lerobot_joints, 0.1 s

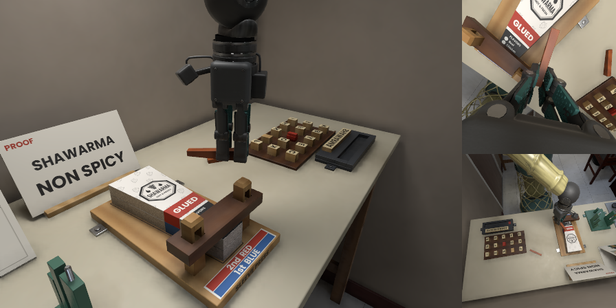R joints 128 8 48 97 -50 -58 34, 720 84 149, 1 0 -100, 47 -88 1, 11. Torso joints 567. Camera 456 427 361, 55 -70 -46, -78 -62 1
{"j1.pos": 128.1, "j2.pos": 8.2, "j3.pos": 47.7, "j4.pos": 96.6, "j5.pos": -49.7, "j6.pos": -57.9, "j7.pos": 33.7, "grip.pos": 10, "t1.pos": 567.0}

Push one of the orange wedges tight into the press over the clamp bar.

{"j1.pos": 130.6, "j2.pos": 4.6, "j3.pos": 48.3, "j4.pos": 100.6, "j5.pos": -47.5, "j6.pos": -54.6, "j7.pos": 44.8, "grip.pos": 0, "t1.pos": 568.4}
